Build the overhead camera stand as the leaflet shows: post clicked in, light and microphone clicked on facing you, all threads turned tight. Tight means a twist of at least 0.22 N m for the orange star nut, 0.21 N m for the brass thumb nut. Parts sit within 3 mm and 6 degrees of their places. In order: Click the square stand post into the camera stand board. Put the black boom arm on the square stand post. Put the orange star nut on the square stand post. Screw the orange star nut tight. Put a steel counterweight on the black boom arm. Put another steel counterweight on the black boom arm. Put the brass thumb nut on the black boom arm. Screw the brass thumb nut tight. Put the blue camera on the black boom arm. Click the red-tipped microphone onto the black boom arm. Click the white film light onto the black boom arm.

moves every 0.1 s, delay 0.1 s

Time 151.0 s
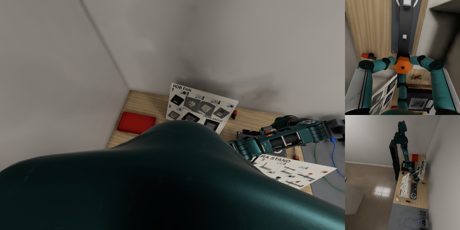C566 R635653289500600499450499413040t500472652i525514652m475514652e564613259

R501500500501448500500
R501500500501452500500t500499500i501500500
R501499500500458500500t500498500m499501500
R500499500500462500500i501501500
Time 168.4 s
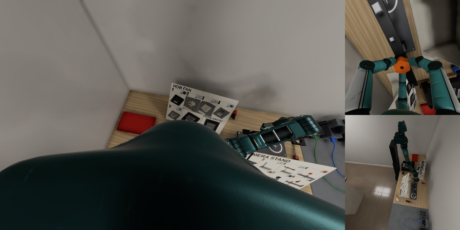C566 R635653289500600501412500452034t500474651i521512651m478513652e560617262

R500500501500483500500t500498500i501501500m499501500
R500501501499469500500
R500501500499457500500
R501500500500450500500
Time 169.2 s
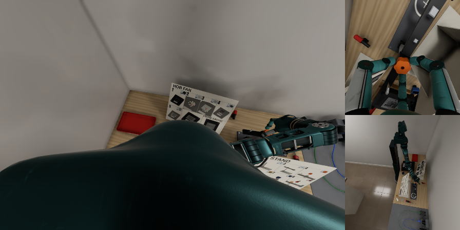C566 R635653289500600499491499400038t500472651i523513651m476514652e570607258

R500499501500460500500i499499500
R500500501500466500500
R500500501500478500500
hold
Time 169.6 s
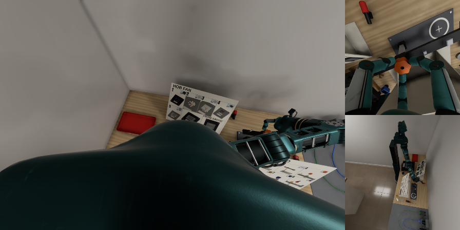C566 R635653289501600500549500413038t500473651i523513651m475514652e579591260

Rm501500499
hold
Rt500500501i503502501m499500500
R500500500500501500500t500502500i498499500m505497499
R500500500500502500500t500513495i484491493m518489492
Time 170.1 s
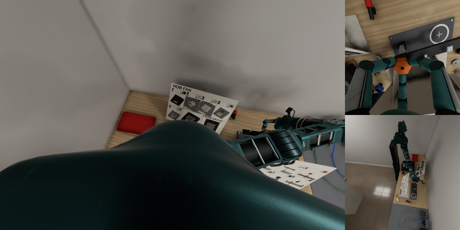C566 R635653289501600500555500417039t500473652i523513651m475515652e581587261

R500500499500504500500t500524488i470483482m531482481
R500499500500508500500t500525487i469482479m533481478
R500499500500522500500t500518492i477487487m525485486
R500499500500536500500t500511496i485491493m518490492
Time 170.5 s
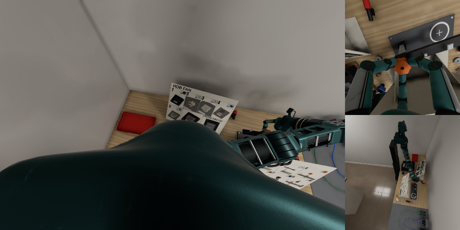C566 R635653289500600500550500413032t500476651i520512650m478513651e579590260

R499499500500545499500t500509497i488493495m515491494
R499499499500550499500t500510496i487492494m516491493
R499499500501546500500t500512495i485491492m518490491
R499499501501534500500i483490491m519489490
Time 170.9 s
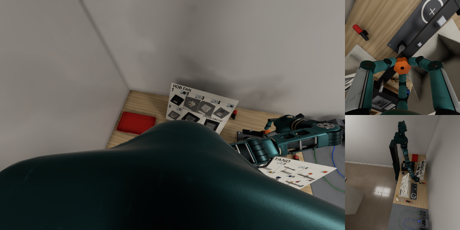C566 R635653289501600499493499400033t500475651i521512651m477513652e570607258

R499499500500523500500
R499499500500519500500i484491492m518489491
R499499501500518500500t500511495m517490491
R499499501500518500500t500506497i491495496m511493495
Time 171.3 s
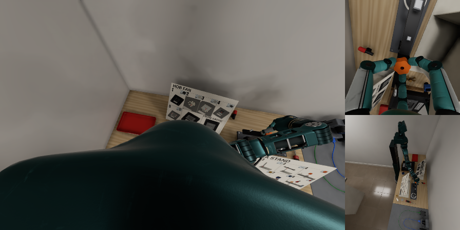C566 R635653289500600500454500411033t500475651i521512651m477513651e565613258

R499499500500526500500t500507497i490494495m512493495
R499499500500540500500t500509496i487493494m514491493
R499499500500539500500t500513495i483490492m518489491
R499499501500522499500t500514494i482489490m520488489
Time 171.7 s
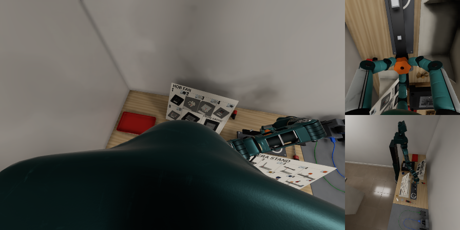C566 R635653289500600500423500436034t500475651i521512651m477513652e561616260

Rm520488489
hold
Rm519488490
Rt500507498i491494496m510494496
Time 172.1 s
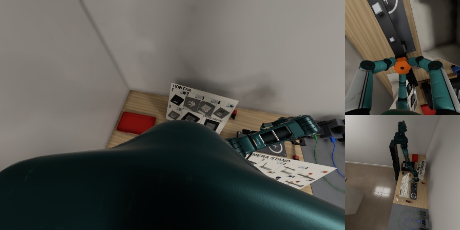C566 R635653289501600500412501452033t500475651i521512651m478513651e559617261

R500498501500499500500t500499500i500500501m501500500
R500498501500495500500i501500500m499500500
R500499500500488500500t500498500i501501500m499501500
R499500500499475501500
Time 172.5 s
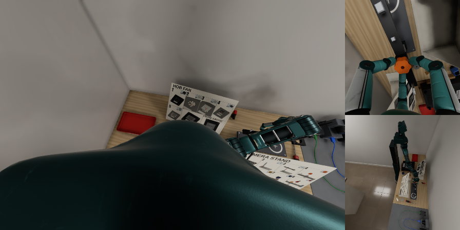C566 R635653289501600500415501448037t500474651i523513652m476514652e560617261

R500500500499461501500i500500499m499501500
R500500500500452500500
R500500500500448500500
R500500499500447500500
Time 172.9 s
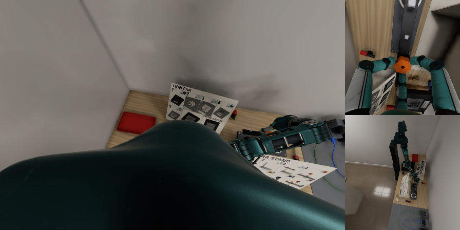C566 R635653289500600499457499410039t500472651i524514651m475514652e564613259

R500499500500448501500i499499499
R500499500500451501500
R500499501501457500500i499500500
R500500501501462500500
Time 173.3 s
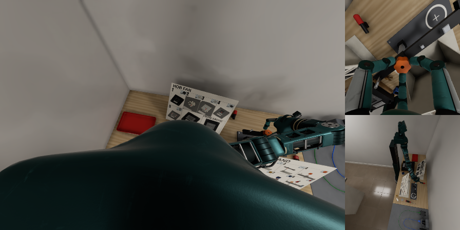C566 R635653289500600499527499404039t500472651i524514651m475514652e574601259

R500500500500473500500
hold
hold
hold
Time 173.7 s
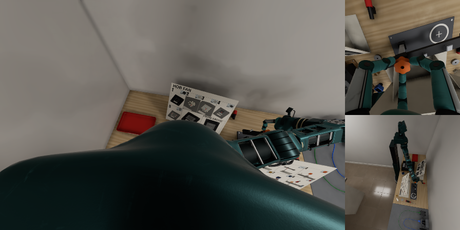C566 R635653289501600500555499417039t500472651i523514651m475514652e580588260

Rt500501501i499500502m502499501
R500500500500502500500t500506498i492495497m510494496
R499500500500504500500t500519492i476486488m525485487
R500500500500509500500t500530484i464479474m537479474
R500499500500524500500t500525488i469482480m531482480
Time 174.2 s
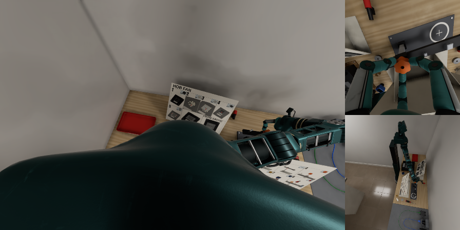C566 R635653289501600500552499414033t500475651i521512651m478513651e579590260

R500499500500540500500t500520490i474485484m526485484
R499499500500550500500t500517492i479488488m523487487
R499499500500554500500t500515494i481489490m520488490
R499500500501555500500t500514494i482490490m519489490
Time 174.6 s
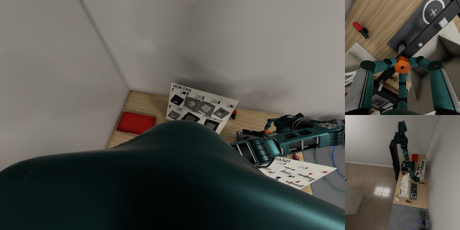C566 R635653289500600499497499400033t500476651i521512651m478513651e572604258

R499500500501555500500t500513495i483490491m518489491
R499500500500555500500t500512495i484491492m517490492
R499500501500554500500
R500500501500538499500t500512495i485491493m516491492
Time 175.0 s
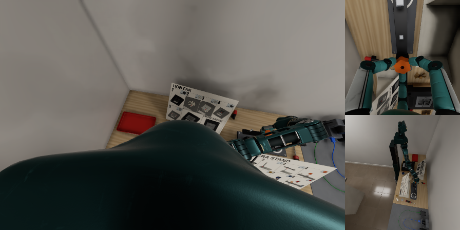C566 R635653289499600500427500432033t500475651i521512651m478513651e563615259

Rt500511495i486492493
R500500501499503500500t500511496m515491493
hold
hold
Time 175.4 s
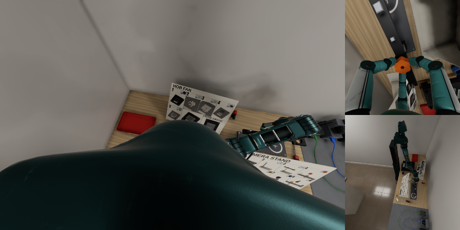C566 R635653289500600500413500451033t500475651i521512651m478513651e560617262

Rt500509496i488493494m513493494
R499500500500498500500t500504499i495497498m505497498
R499500500500491500500t500499500i500500501m499500500
R500500500500483501500t500499500i501500500
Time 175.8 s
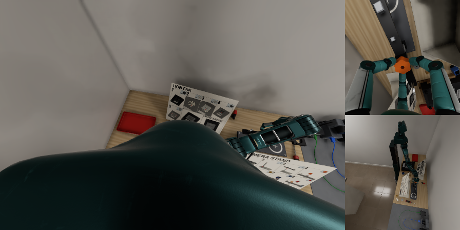C566 R635653289500600500414500449035t500474652i522513651m477513652e560617262

R500500500500468501500t500498500i501501500m499501500
R500501500500456500500i501501500m499501500
R500501500500449500500i500500499
R500500500500448500500
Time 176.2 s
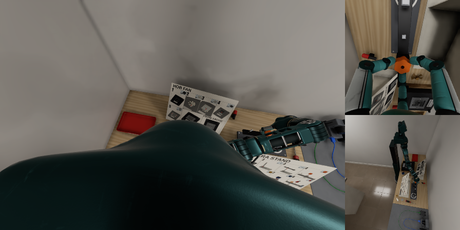C566 R635653289500600499448499414039t500472652i524514652m476514652e563614259

R501499500501448500500
R501499500501450500500
R500499500500456500500
R500500501500462500500t500498500i501501501m499501500
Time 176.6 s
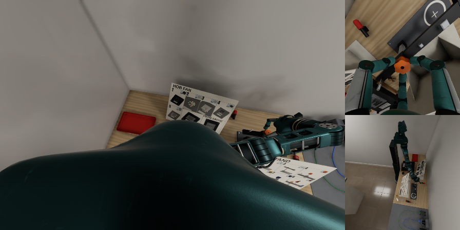C566 R635653289500600500519500402039t500472652i524514651m475514652e573603258

R500500501500467501500
R500499500500479501500i502501501
R499499500500491500500m499501500
Rt500499500
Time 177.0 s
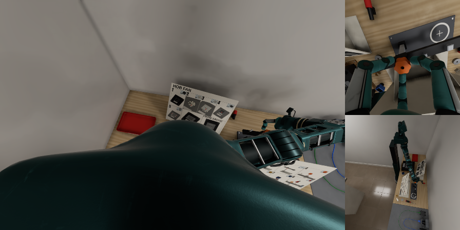C566 R635653289500600500554500416042t500470652i525515652m474515652e581587260

Ri501501500
hold
hold
R500500500500501500500t500504500i496498500m503498500
R500500500500502500500
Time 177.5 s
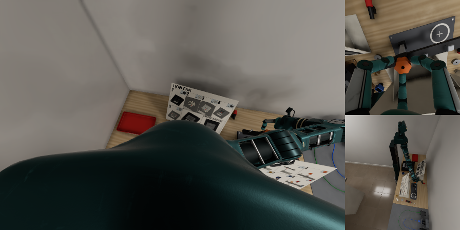C566 R635653289500600500555500417044t500469652i527515652m474515652e581587261

R500500499500504500500
R500500499500508500500t500507497i490494496m510494496
R500500500500521500500t500516493i479488489m522488489
R500500500500534500500t500514494i481489490m519489490
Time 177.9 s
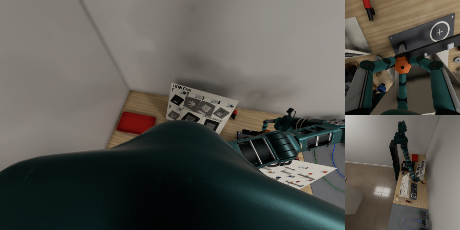C566 R635653289500600500550500413036t500474652i522513652m477513652e579590260

R500500500500544500500t500514495m519489491
R499500500500550500500
R499500500500553499500t500514494i482489490m519489490
R499500500500555499500t500515494i481489490m520488490
